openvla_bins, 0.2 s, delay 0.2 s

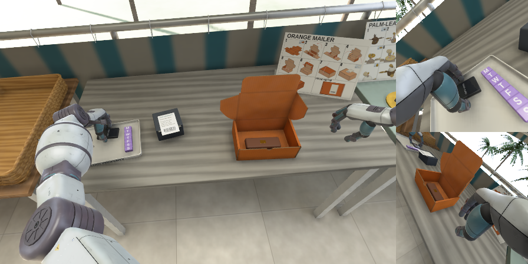R 526 2 812, -4 53 84, -60 -69 41, 31, tips 22 32 153, 30 84 154, 6 83 154. L -423 -2 1025, 4 62 78, 10 78 -62, 63, tips 21 -16 153, 30 -100 155, 6 -98 154. Base. Camera 1590, -4 -63 -78

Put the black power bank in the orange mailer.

128 128 128 128 128 128 67 128 128 128 128 128 128 128 128 128 128 127 129 128 128 128 131 128 128 128 128 129 128 128 128 128 128 128 128
